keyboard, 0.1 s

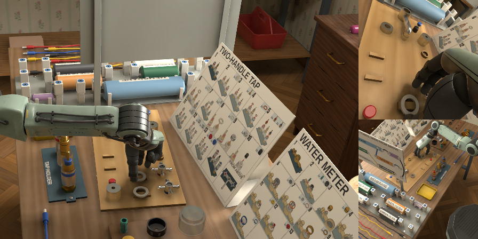R -27 884 1091, 0 100 0, 29 0 96, 50, tips 20 22 149, 31 91 150, 8 90 150, -13 48 80. Base. Camera 929, 5 55 83, 100 -9 0

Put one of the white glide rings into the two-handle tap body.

> f4 x3 thumb 0 2 0 index 0 -3 0 middle 0 -2 0
